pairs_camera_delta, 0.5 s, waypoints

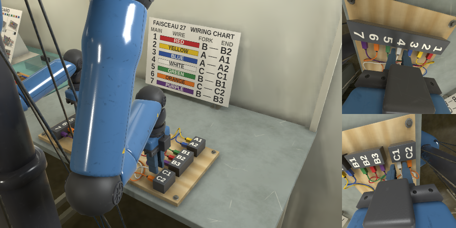R -43 154 931, 4 86 51, -54 45 -71, 20. L -323 9 1166, -1 84 54, 54 -45 71, 20. Base. Camera 1534, 0 -85 -53

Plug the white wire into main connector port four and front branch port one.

R: position x=+61 y=-36 z=-26 rotation rx=-2.3 ry=+1.6 rz=-2.6 | L: position x=-44 y=-53 z=+1 rotation rx=+2.5 ry=-1.4 rz=+2.2
